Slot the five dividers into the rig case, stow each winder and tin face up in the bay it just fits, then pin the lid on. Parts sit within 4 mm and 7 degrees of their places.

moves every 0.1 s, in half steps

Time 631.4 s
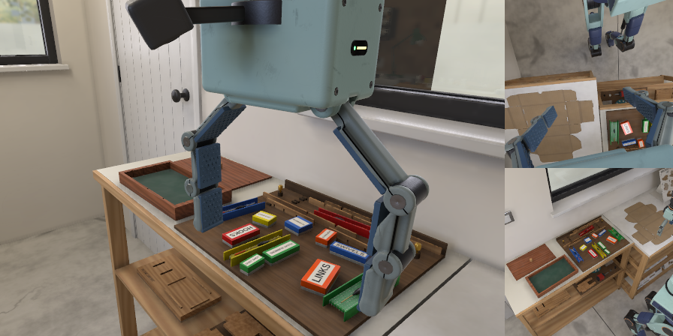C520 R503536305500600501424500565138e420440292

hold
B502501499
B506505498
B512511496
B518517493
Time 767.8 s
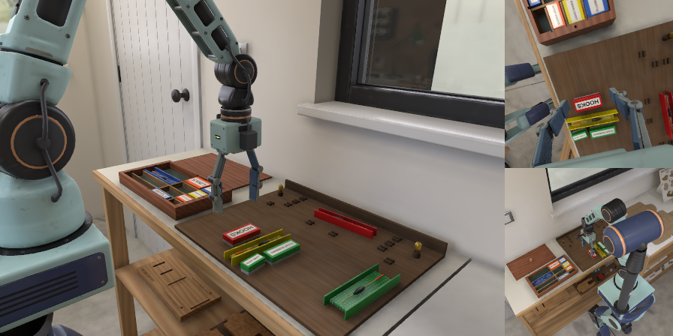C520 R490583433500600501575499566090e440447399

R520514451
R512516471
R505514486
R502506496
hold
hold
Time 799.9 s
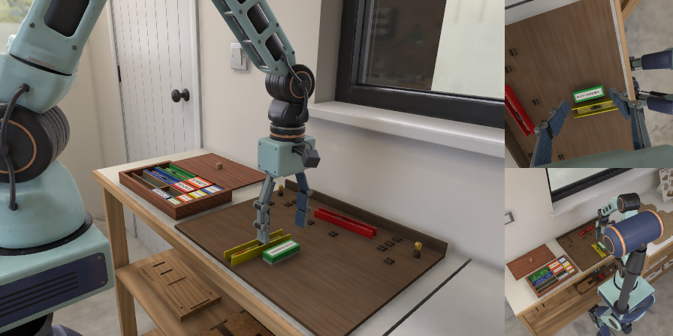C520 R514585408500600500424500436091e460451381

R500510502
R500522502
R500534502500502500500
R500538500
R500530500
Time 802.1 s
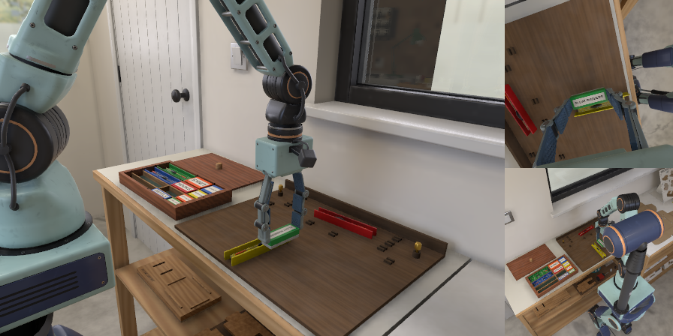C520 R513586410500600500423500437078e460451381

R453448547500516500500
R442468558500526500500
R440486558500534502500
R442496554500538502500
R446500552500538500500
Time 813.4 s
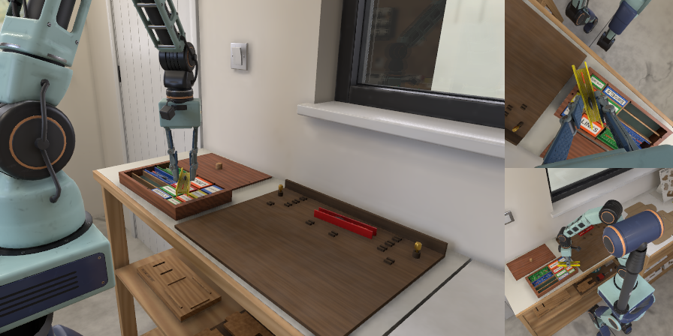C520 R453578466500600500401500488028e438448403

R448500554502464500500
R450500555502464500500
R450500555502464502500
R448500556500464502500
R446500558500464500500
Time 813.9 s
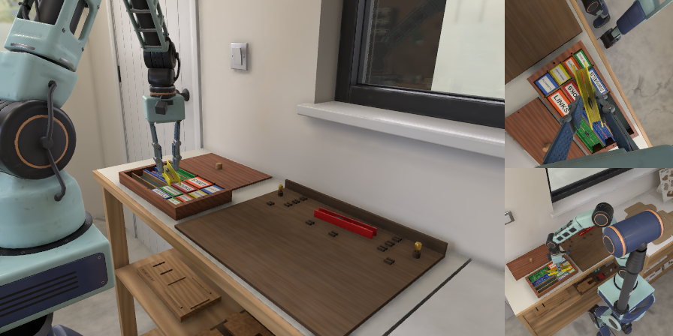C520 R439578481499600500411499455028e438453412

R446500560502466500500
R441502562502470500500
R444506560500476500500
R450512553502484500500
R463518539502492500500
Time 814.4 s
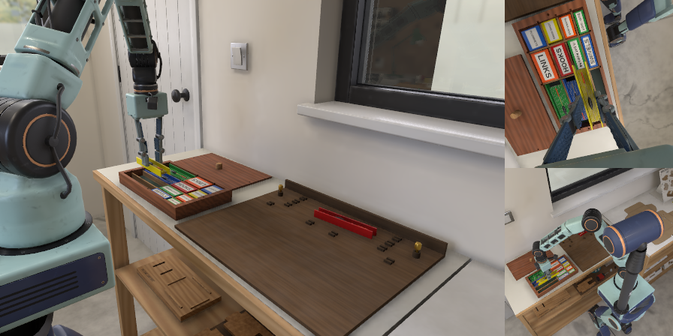C520 R424580497499600500425499434028e435460425

R478520524502496500500
R489520513
R498512504
R500504500
hold
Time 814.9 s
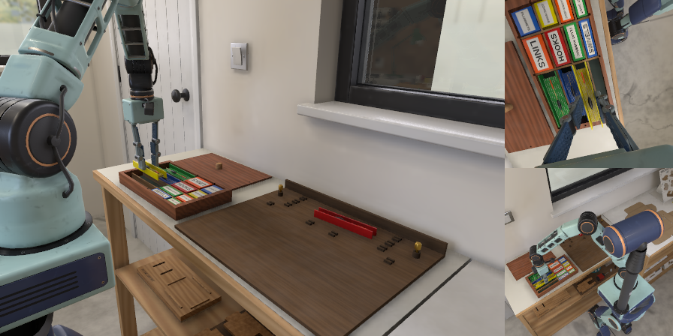C520 R421583500499600500426500433028e435464429

hold
R500506500
R500512500
R500516500
R500514500
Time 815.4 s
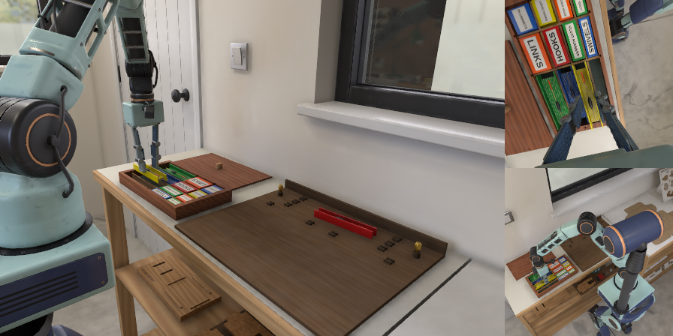C520 R421586500499600500426500433028e435464430

R500512500
R500510500
R500512500
R500516500
R500516500
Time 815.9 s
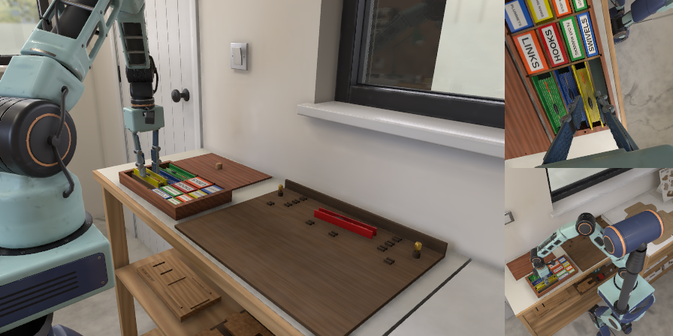C520 R421590500499600500426500433028e435466431

R500516500
hold
hold
hold
hold
R500500500500500500510
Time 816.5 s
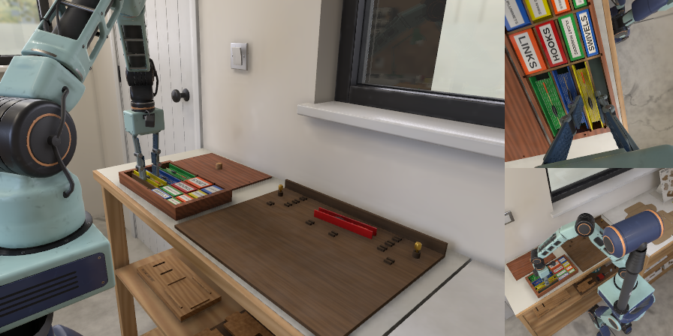C520 R421591500499600500426500433028e435467432

R500500500500500500508
hold
hold
R500494500
R500482500
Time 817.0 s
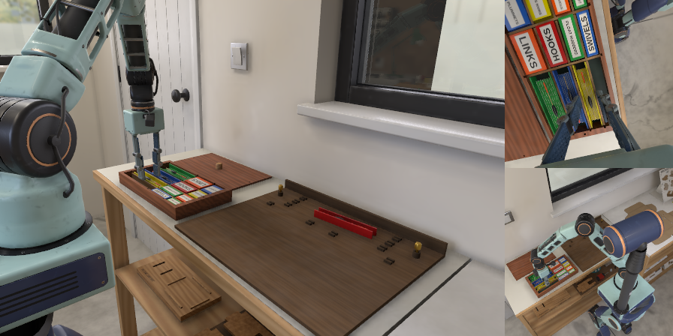C520 R421590500499600500426500433036e435467432

R508470497
R521462491
R541464481
R562474472
R581488464
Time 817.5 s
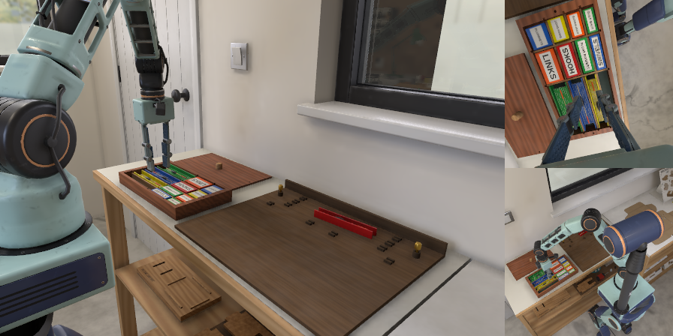C520 R430582497499600501426500433036e438461425

R591496460498498500500
R593500459
R595498459
R595500459500498500500
R595500457
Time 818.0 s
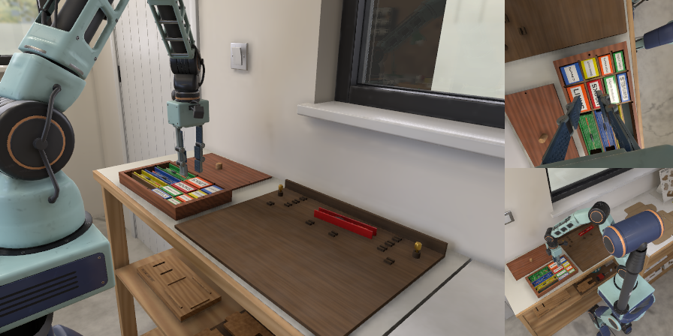C520 R458582484499600501427500431036e448458416

R595500459
R595500459498498500500
R595500457
R593500459500498498500
R593500459500498498500
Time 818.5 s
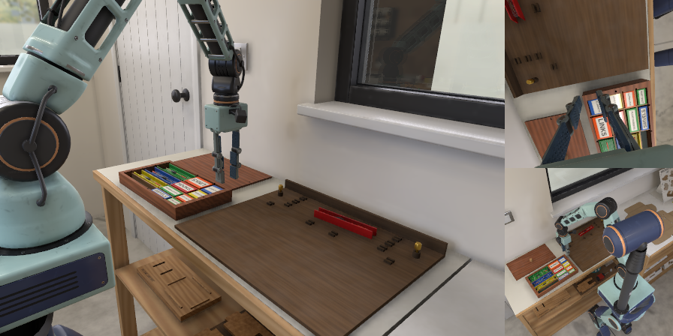C520 R483582473499600501428500430036e457458408

R595500459
R595500459498498500500
R595500457
R595500459
R595500457500498498500
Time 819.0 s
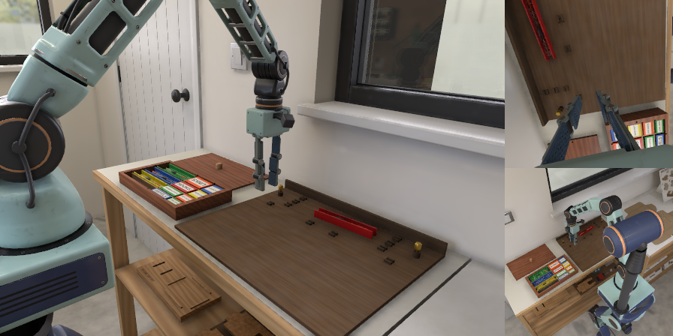C520 R509582462499600500429499429036e468462402

R595500459
R593500459
R593500459
R595500459498498500500
R591502460
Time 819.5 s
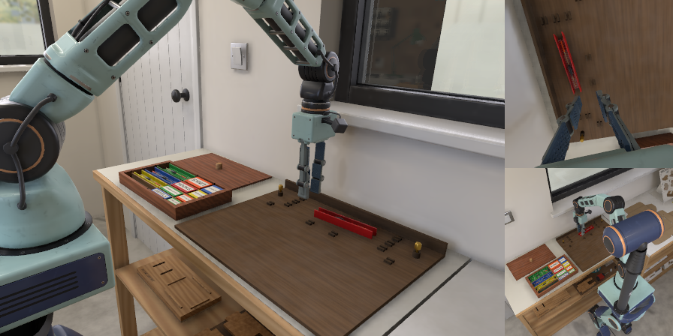C520 R535582450499600500431499428036e479469397

R585504462
R571504467
R560506474
R543510483
R527514488
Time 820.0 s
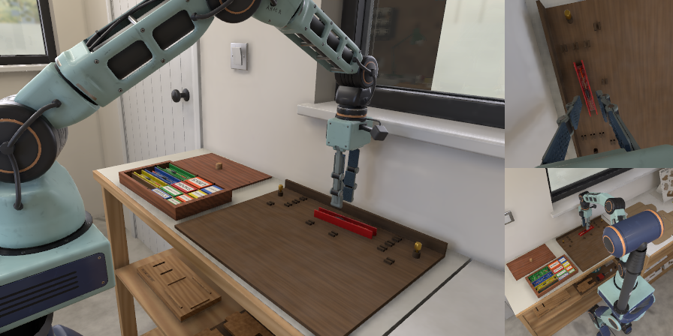C520 R552584443499600500431499428036e487478394

R515512493
hold
hold
hold
R500510502
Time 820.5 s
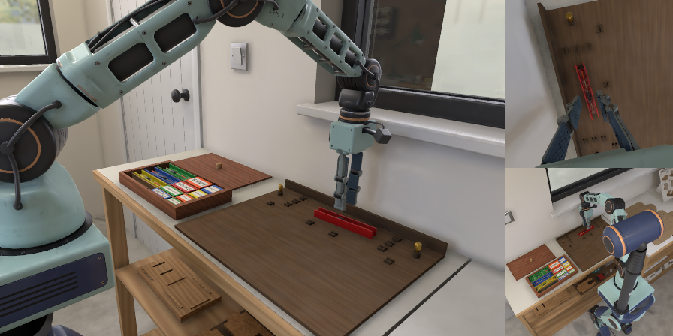C520 R553585442500600500431500428036e488480394

R502522502
R502534502500498500500
R502538502
R500532500
R500522500
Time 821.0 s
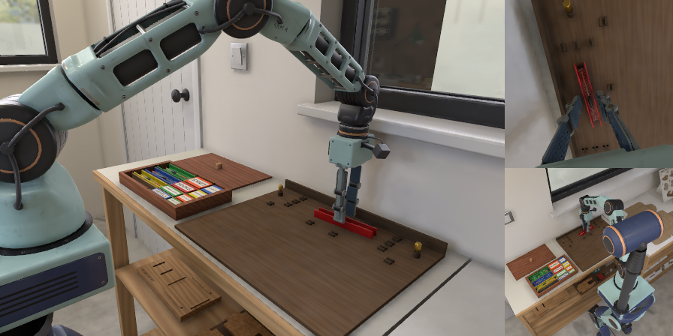C520 R553593443499600500431499427036e491483395

R500510500
hold
hold
R500500500500500498476
hold
hold
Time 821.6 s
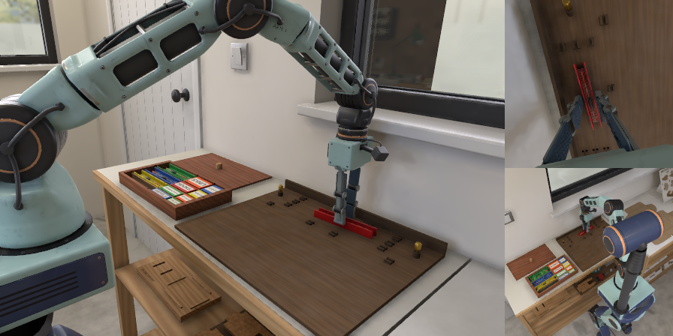C520 R553594443500600500431500427025e491484396

hold
hold
hold
hold
hold
R500486500
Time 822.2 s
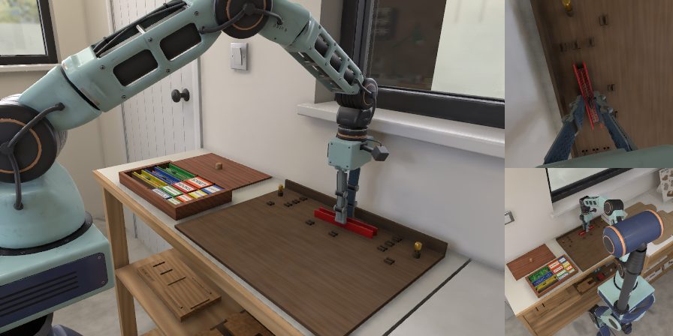C520 R553594443500600500431500427022e491484396

R498472500
R494454502
R486444505
R461444513500500502500
R434452525
